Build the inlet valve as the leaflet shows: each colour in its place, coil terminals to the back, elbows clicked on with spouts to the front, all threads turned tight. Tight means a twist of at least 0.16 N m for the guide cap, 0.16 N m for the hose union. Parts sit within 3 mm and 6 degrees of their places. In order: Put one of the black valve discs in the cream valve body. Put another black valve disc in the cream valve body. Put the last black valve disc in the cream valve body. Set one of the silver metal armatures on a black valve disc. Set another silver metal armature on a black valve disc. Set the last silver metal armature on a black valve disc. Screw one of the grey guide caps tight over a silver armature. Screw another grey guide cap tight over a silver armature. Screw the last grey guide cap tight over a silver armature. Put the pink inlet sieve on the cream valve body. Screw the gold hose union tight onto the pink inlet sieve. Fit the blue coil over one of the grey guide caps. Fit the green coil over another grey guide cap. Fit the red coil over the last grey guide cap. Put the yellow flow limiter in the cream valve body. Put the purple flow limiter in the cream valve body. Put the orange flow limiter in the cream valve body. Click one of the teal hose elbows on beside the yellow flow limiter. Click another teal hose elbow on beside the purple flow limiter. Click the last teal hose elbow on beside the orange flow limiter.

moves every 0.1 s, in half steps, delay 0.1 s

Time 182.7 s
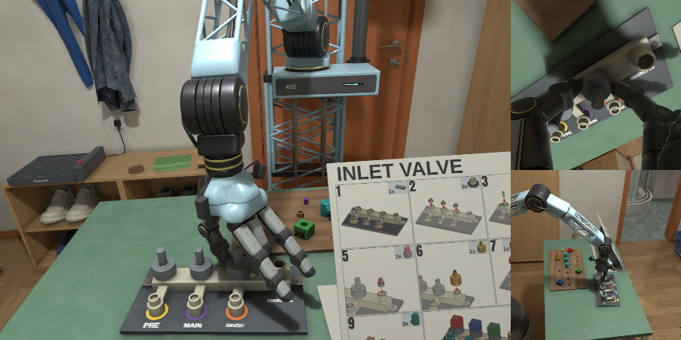C526 R489603370504600498578496438039t500468676i530624657m500530678r470622659e502465464

Rt500505500m500500499
R500500500t500504499i500499501m500493498r500502498
Rt500510497i500493506m500483495r500499501
Rt500515494m500474491r500495504
R500500500500508500500t500515494i500492506r500492506
R500500500500528500500t500516494i500492506m500475491r500491507
R500500500500550500500t500516495i500492506r500492506
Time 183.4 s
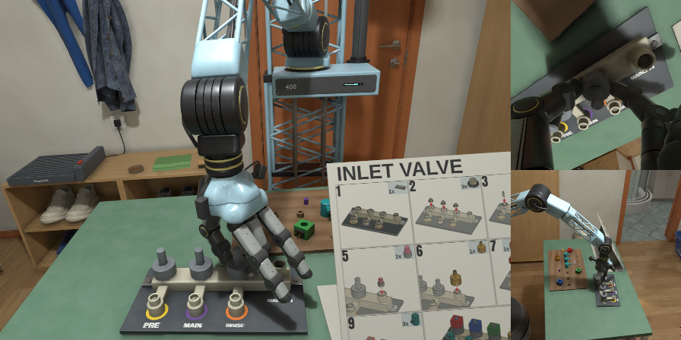C526 R489603370503600498577496436032t500472675i530618663m500527678r470617664e503465464

R502500499500570500500i500492505r500492505
R502500499501582502500i500492505r500495503
R500500500501586502500i500492505r500496502
R500500500500586500500i500492505r500494503
R500500500500586500500i500492504
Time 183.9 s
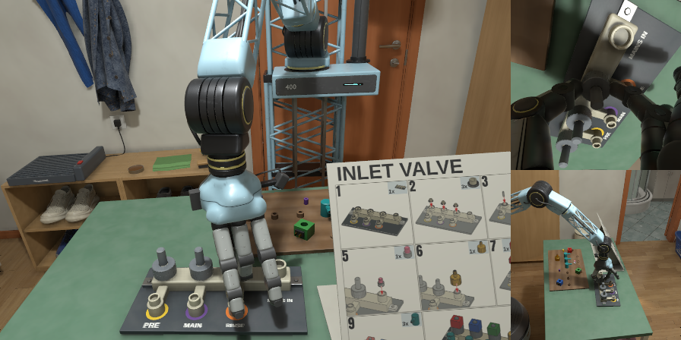C526 R489603370501600497522497402032t500471676i530606671m500527678r470607671e512463462

R500500500500582500500r500494503
R500500500500570500500i500496502r500494503
R500500500500556500500i500496502r500495503
R500500500501542502500r500495502
R502500499500534500500
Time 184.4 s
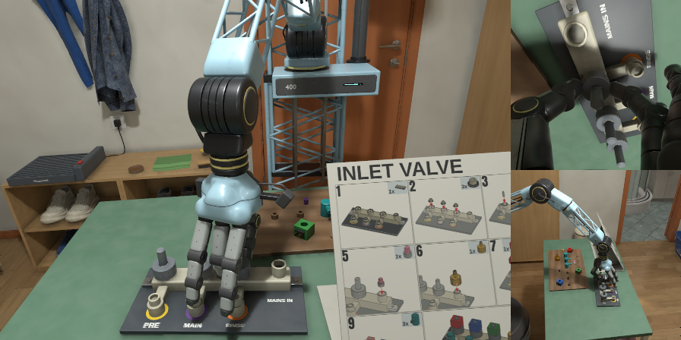C526 R489603370499600497455497411032t500471676i530597676m500527678r470598675e521463459

R502500499500534500500
R500500500500538500500
R500500500500536500500
R505500496500528500500
R506500495500516500500
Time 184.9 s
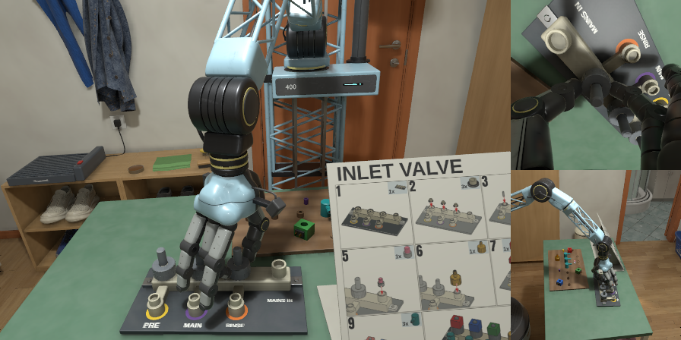C526 R489603371498600498429497429033t500471676i530595677m500527678r470594676e526463458

hold
hold
Rt500512497m500484495
Rt500503499m500496499
Rt500499500m500501500
hold
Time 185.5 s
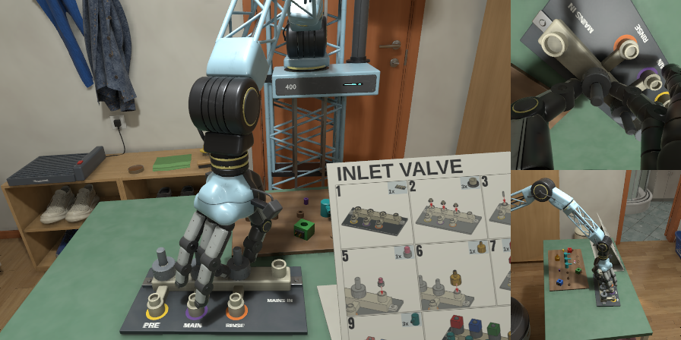C526 R489603371498600498425497434034t500470676i530595677m500527678r470594676e527464458

Rt500499500
Rm500499500
Rt500497500m500502500
Rt500493500i500512493m500506500r500513494
Ri500517491m500507500r500520489
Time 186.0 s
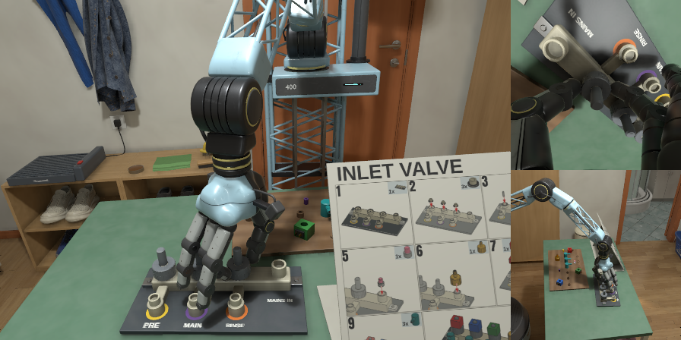C526 R490603370498600498425497434041t500467676i530595676m500531678r470595676e527464457

Rt500497500i500520488m500504500r500519489
Ri500516489m500501500r500514490
Ri500513490r500512491
R498492501i500509493r500509493
R500468500i500505495r500506495
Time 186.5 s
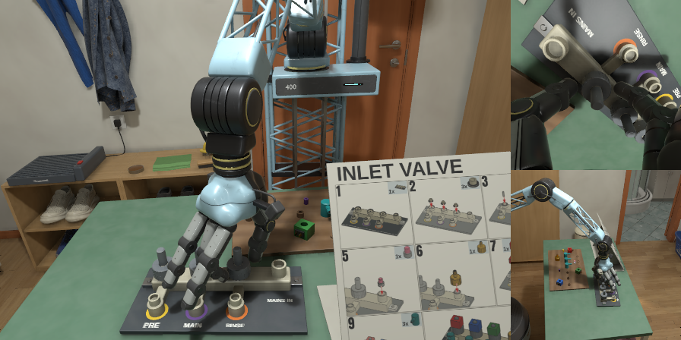C526 R490603370498600498425497434050t500463676i530621660m500536678r470620661e527464457

R502440503500496500500i500502498
R512416509500488500500i500501499r500501499
R526406518500480500500
R548412529500470500500i500505496
R566430543500464500500i500503497
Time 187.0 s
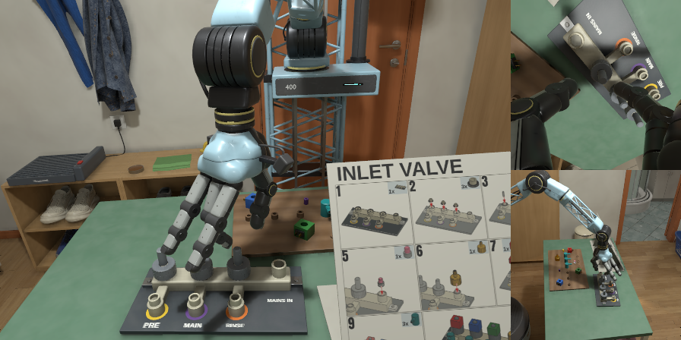C526 R493584373498600497432496426050t500463676i530622659m500536678r470623658e529452464

R580456552500462500500r500502498
R587480557501462502500
R590500557501464502500
R593514557500466500500
R590526557500466500500
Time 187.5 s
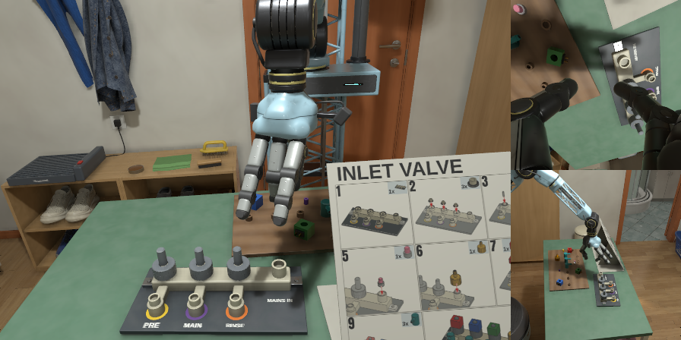C526 R516576387498600495462495408050t500463676i530625657m500536678r470623659e537435478

R587532557500468500500
R586538555500468500500
R583544555500466500500
R580550552500462500500
R572552548499462498500
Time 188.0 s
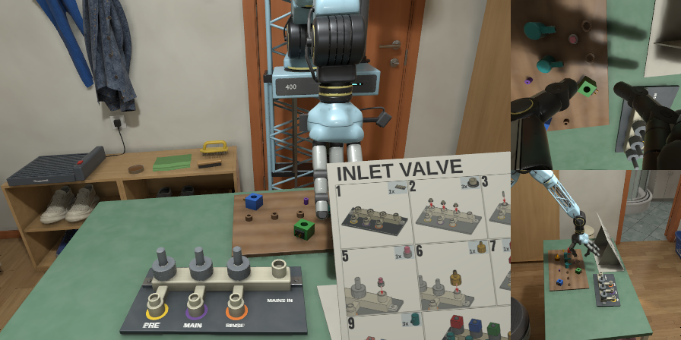C526 R539587402499600494493494400050t500463676i530625657m500535678r470623659e544430483

R557548537499462498500
R538538526499468498500
R519520511502482499500
hold
R500498500
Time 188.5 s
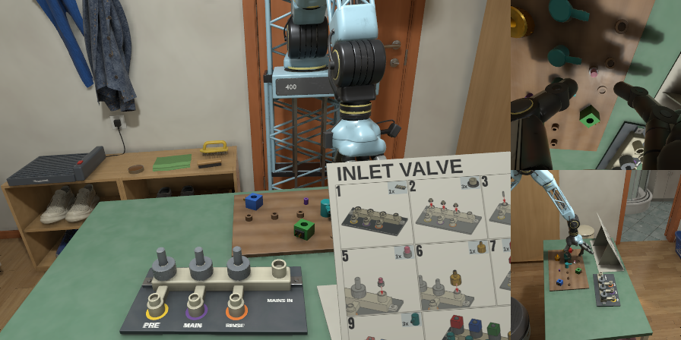C526 R550596409501600494520494402050t500463676i530625657m500535678r470623659e545432480

hold
R500504500t500503500m500497500r500502498
R500514500t500507500m500494500
R500526500t500510500m500491500
R500534500t500511500m500489500
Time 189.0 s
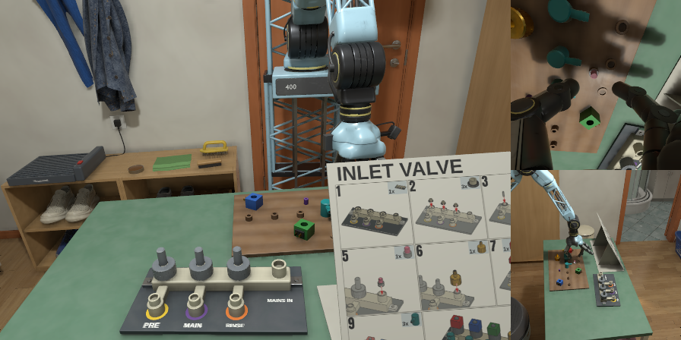C526 R550598410502600494519494402042t500466676i530625657m500532678r470622660e545432480

R498536501t500504499i500499501m500494499r500502498
R498534501t500501500m500499500r500503497
R500528500t500503500m500498500
R500520500t500505499i500499501m500493498r500503498
R501514502t500501500i500501500m500499500r500504497
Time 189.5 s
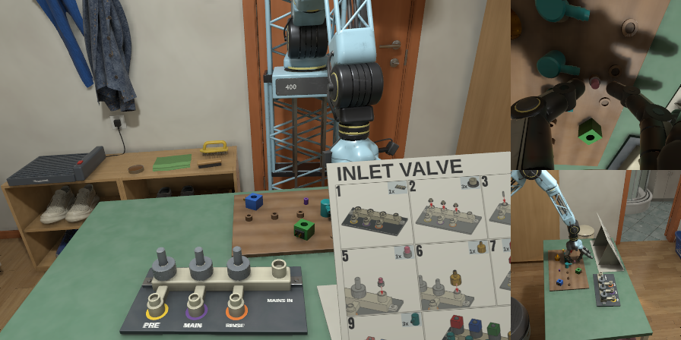C526 R550607409502600494519494402027t500474676i530624657m500524678r470621660e545438474

Rt500501500m500499500
R500502500
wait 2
Rt500502500m500498500
Rt500505500m500496500
hold
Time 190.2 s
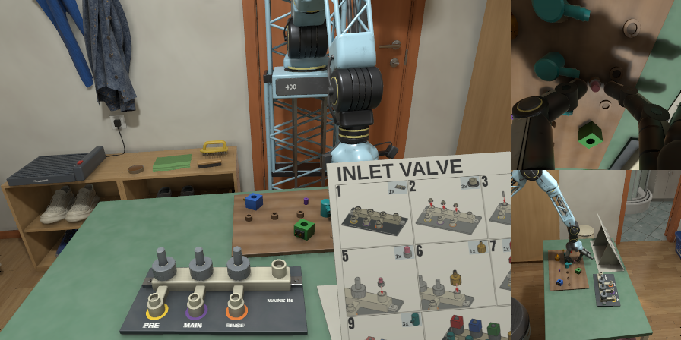C526 R550608410502600494519494402022t500476676i530624658m500521678r470624658e545439473

Rt500505500m500496500
Rt500505500m500496500
Rt500505500m500496500
Rt500505500m500496500
Rt500501500m500499500
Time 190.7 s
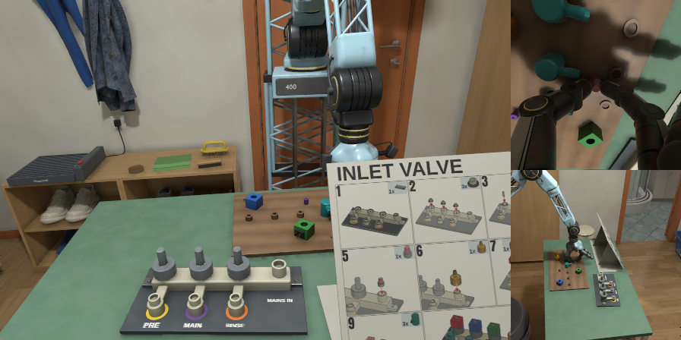C526 R550608410502600494519494402010t500483676i530624658m500516678r470624658e545439473

Rt500502499i500499500m500495498r500499500
Rt500505497i500495504m500491496r500495504
R497494500i500492507r500492507
R492476499500502500500t500506498i500492506m500491497r500493506
R478458497500506500500i500494504r500494504
R448450492500512500500i500495503r500495504
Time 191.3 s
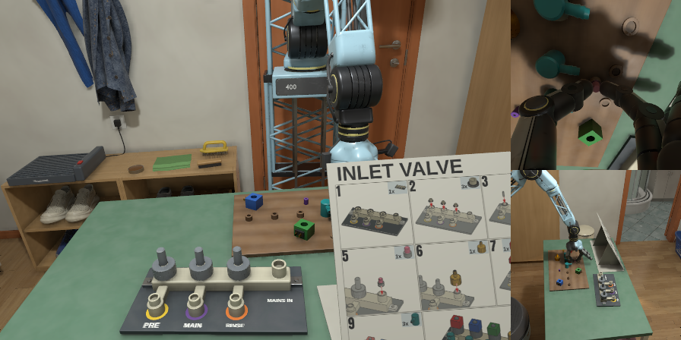C526 R549606409502600494519494402008t500484675i530614666m500515677r470615666e545438474

R420452481500518500500i500493504r500497502
R404460474500520500500i500492505
R402468465500518500500i500492505
R406478451500516500500i500493504r500499501
R414484435500516500500
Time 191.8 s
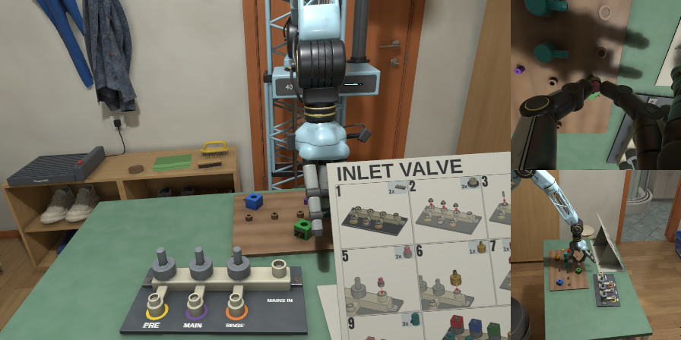C526 R529594404501600493504493400007t500484676i530603673m500515678r470608670e535433479

R429488421500518500500
R443492410500518500500
R456496400498518501500
R465504403498518501500
R479510420498518501500
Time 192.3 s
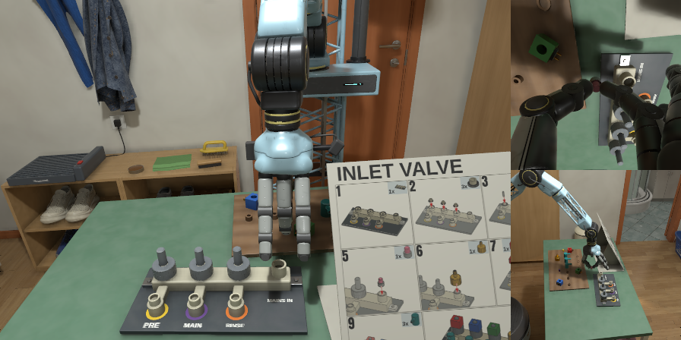C526 R511592382500600494488494401007t500484676i530599675m500515678r470606672e528444470

R487514444498516501500
R496508472
hold
hold
hold
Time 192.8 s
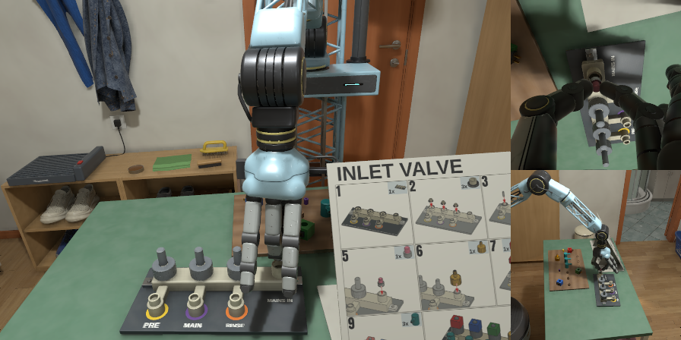C526 R508594369499600494477494403007t500484676i530599675m500515678r470606672e529454463

R497510500
R497518500500502500500
R498522501
R500518500
R500514500
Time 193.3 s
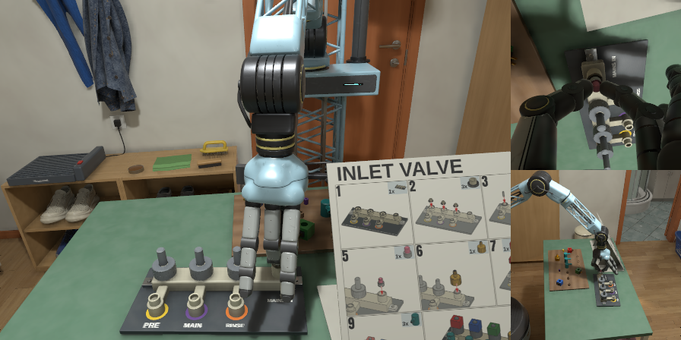C526 R507597369499600494477494403007t500484676i530599675m500515678r470606672e529456462

R498512501
hold
hold
hold
hold
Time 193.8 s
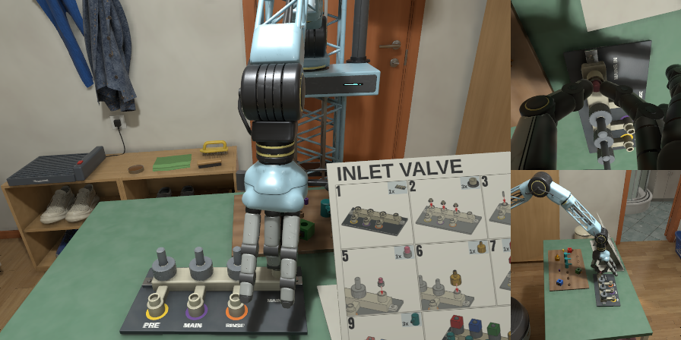C526 R507599369499600494477494403008t500484676i530599675m500515678r470606672e528457461

Rt500503499i500499500m500496498
Rt500499500i500499500m500499500r500501500
Ri500501500m500501500
Rt500499500i500501500
Rt500499500m500501500r500500501
Rt500499500m500501500r500500501
Rt500494500i500501499m500505500r500501500
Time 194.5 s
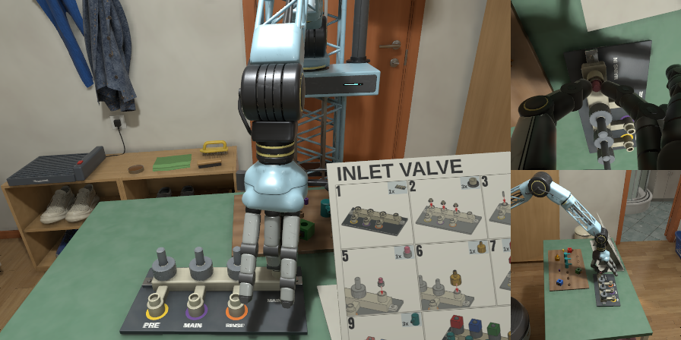C526 R507599369499600494477494403011t500483676i530599675m500517678r470607671e528457461

Rt500491500i500513492m500506500r500508495
Rt500493500i500515491r500514490
Rt500497500i500516489r500510493
Ri500512491r500508493
Ri500509493r500507494
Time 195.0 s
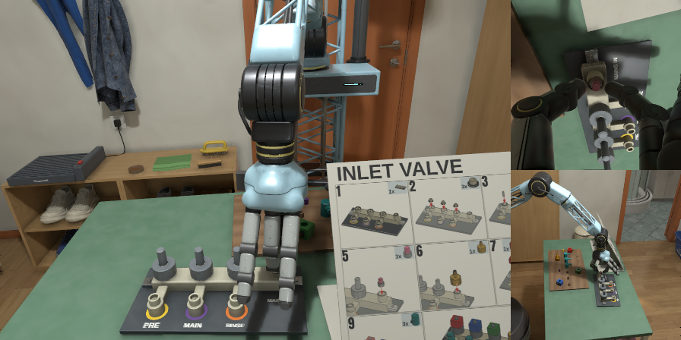C526 R507599369499600494477494403024t500475676i530615665m500523678r470617664e528457461

R504488505500496500500i500507494r500507494
R509468511500490500500i500504496
R525456532500476500500i500503497
R545460558500456500500i500505496r500501499
R562474576500448500500i500503497r500501499
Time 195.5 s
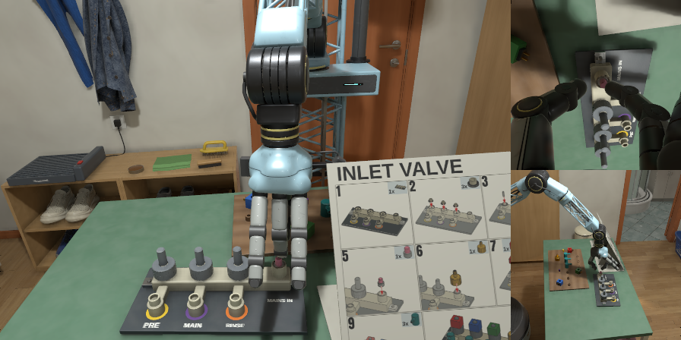C526 R511593374499600493490493401025t500475676i530621660m500523678r470624658e528451465

R568482584500452500500i500503497
R566488585502456499500
R565490587502460499500
R565494587502464499500
R569496586502464499500
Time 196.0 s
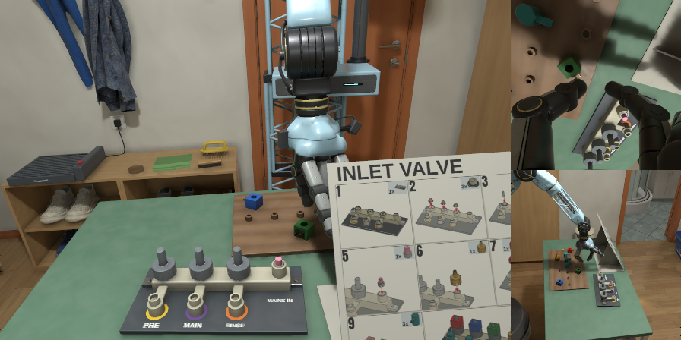C526 R528589397502600493532492406025t500475676i530625657m500523678r470625657e530435479

R569496586502464499500
R567498587503464500500
R567500587503464500500
R566504585502462499500
R565504584502458499500
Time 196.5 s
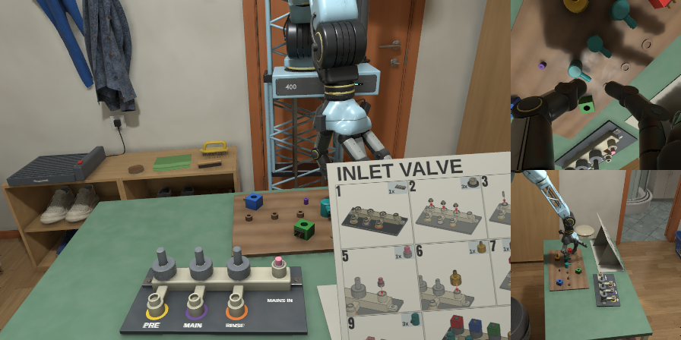C526 R547588420504600494563493422025t500475676i530625657m500523678r470625657e534425490

R565506584502454499500
R559510576502452499500
R545516558502452499500
R529514538502462499500
R512508516502482499500
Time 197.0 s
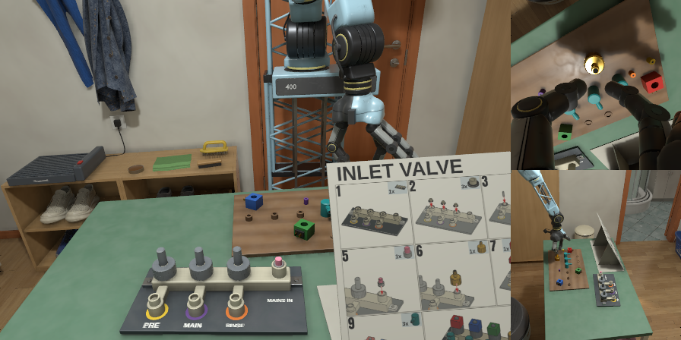C526 R562591440507600497590493456025t500475676i530625657m500523678r470625657e537421495

R502502503500496500500
hold
hold
R499516498
R499532498
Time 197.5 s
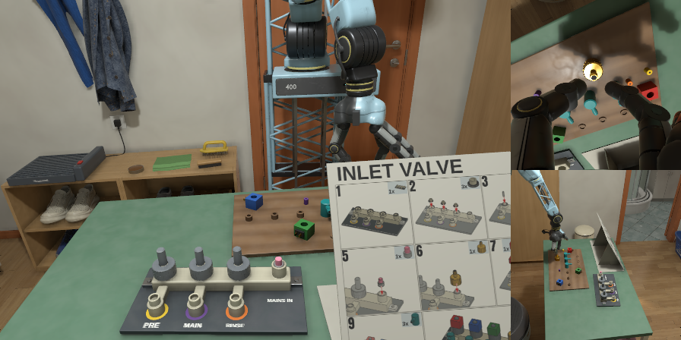C526 R563592441507600497591493460025t500475676i530625657m500523678r470625657e536421495

R500542497
R500542500
R500532500
R500522500
R501510502
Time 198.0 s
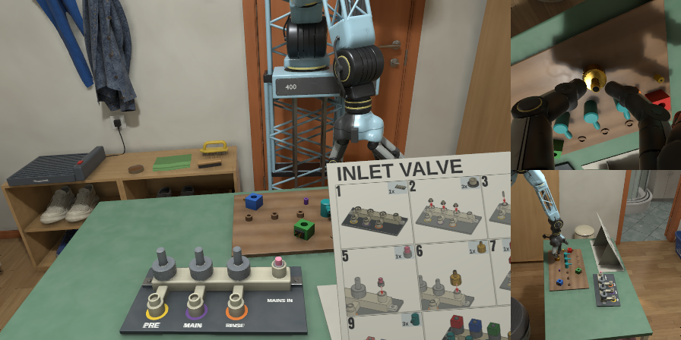C526 R563602440507600497591493460025t500475676i530625657m500523678r470625657e538427487

hold
R498500501
hold
Rt500502500m500498500
Rt500505500m500495500
Rt500505500m500495500
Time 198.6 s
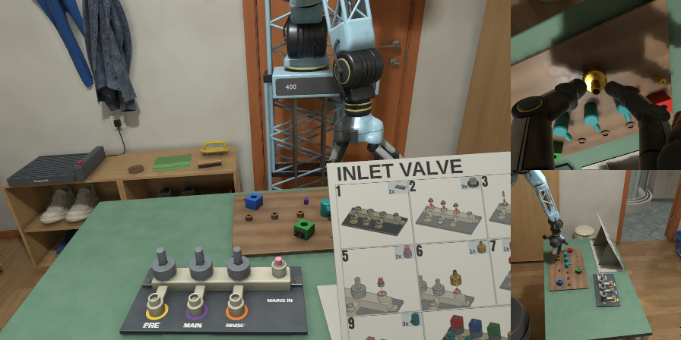C526 R563603441507600497591493460024t500476676i530625657m500523678r470625657e538427486

Rt500505500m500495500
Rt500505500m500494500
Rt500505500m500495500
Rt500505500m500494500
Rt500503499i500499501m500495498r500499501
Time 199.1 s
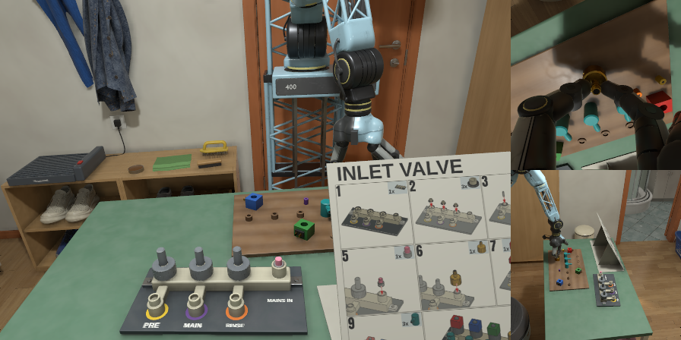C526 R563603441507600497591493460010t500482676i530625657m500515679r470625657e538427486

Rt500507496i500494505m500487494r500495504
Rt500512494i500493506m500480490r500493506
R500496500t500513494i500492506m500480490r500493506
R500478500t500513495i500492506m500480491r500492506
R496458498500496500500i500492506r500492506
R475452487500480500500i500492505r500492506e470478533
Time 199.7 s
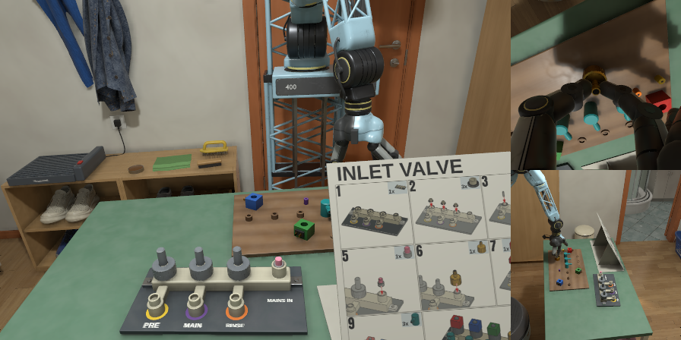C526 R563601441507600497591493460007t500483675i530616664m500514678r470617664e538426487

R451454472500462500500i500492505r500492505e445488527
R435462462502454499500i500492505r500492505e426500519
R422468454502454499500i500492505r500494504e419510512
R417474448500456500500i500492505r500493504e419518507
R415476442500458500500i500492504r500495502e423522502
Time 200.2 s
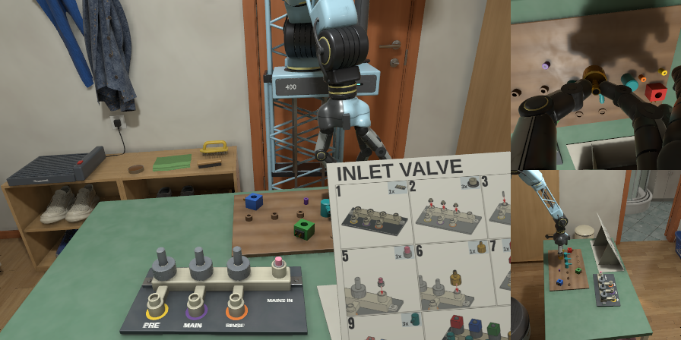C526 R550590433507600500599493492007t500483676i530604672m500514678r470605672e523424494

R415480437500460500500r500498501
R419482431500460500500r500498501
R425484426500460500500i500498501r500496502
R432484419498462501500r500497501
R438486414498462501500
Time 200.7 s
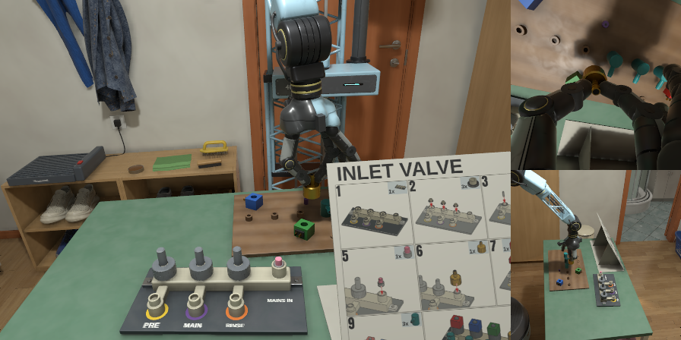C526 R528585415507600503595492530007t500483676i530596676m500514678r470599675e504432492

R445490409498462501500i500499500r500498501
R452492406498460501500
R460494402498458501500
R466498400497456500500
R470502399497450500500
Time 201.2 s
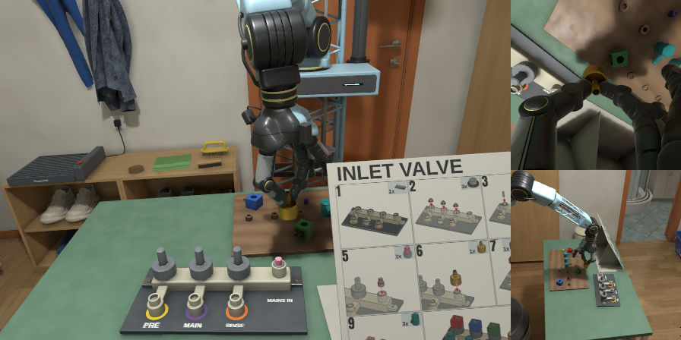C526 R513582390506600505577492564007t500483676i530594676m500514678r470596676e494448482

R475510408498448501500
R483520429498450501500
R490520455498462501500
R497510480497482502500
hold
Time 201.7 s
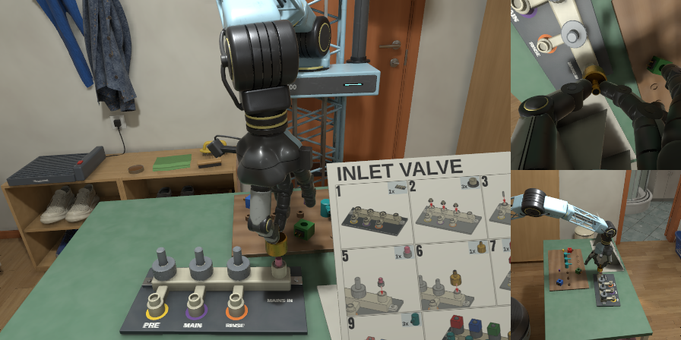C526 R506586369504600508542491590007t500483676i530594676m500514678r470595676e491468469

hold
hold
R503506500
R506514501
R504522502
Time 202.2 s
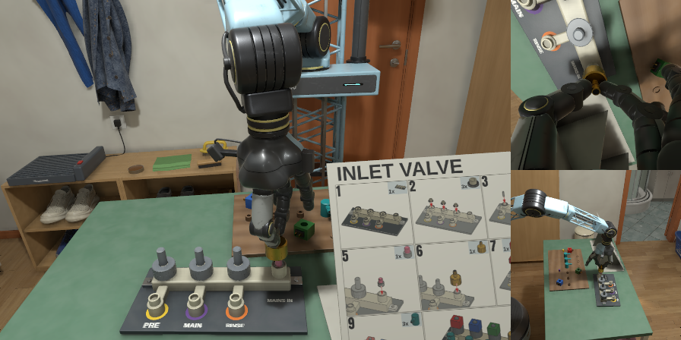C526 R507587369503600507541493591007t500483676i530594676m500514678r470595676e492468468

R501526502
R500522500
R500516500
R500508500
hold
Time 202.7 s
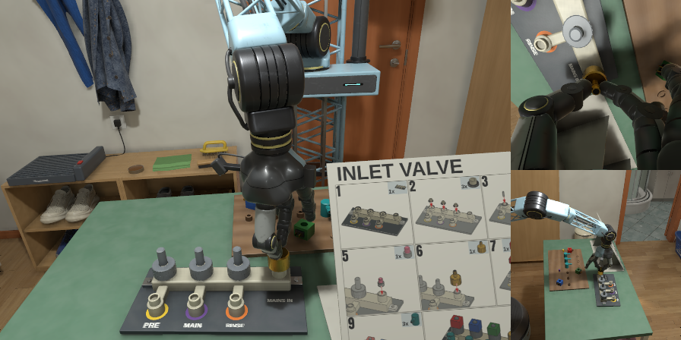C526 R508593369503600507541493591007t500483676i530594676m500513678r470595676e492471467

hold
R500500503500528500500
R500500503502560499500
R500502503502580499500
R500502503500592500500
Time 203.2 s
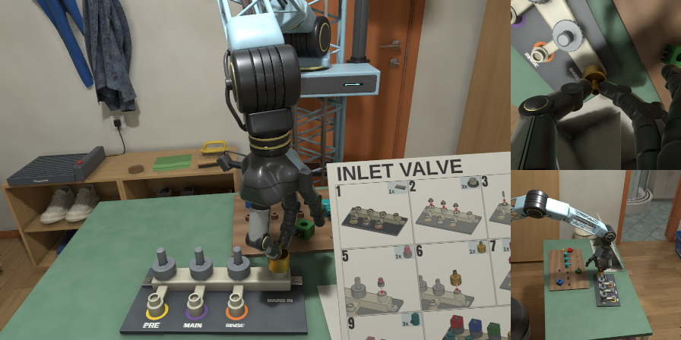C526 R508593369505600506565493576007t500483676i530594676m500513678r470595676e493470467

R500502503500596500500
R500502503502596499500
R500500503502596499500
R501500504500596500500
R501502504500596500500
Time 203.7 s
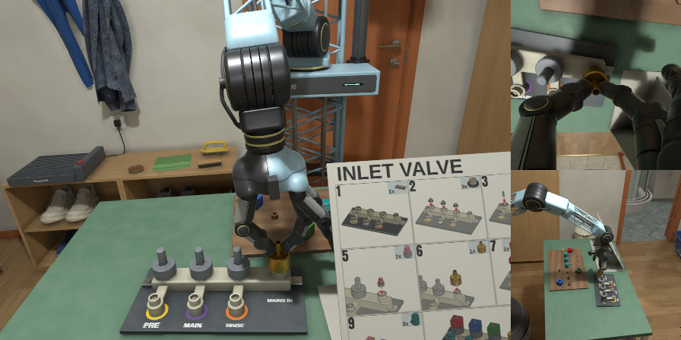C526 R507593369507600500600493497007t500483676i530594676m500514678r470595676e499463467

R501500504502596499500
R502500503502596499500
R502502503500596500500
R502502503500594500500
R504502502502594499500
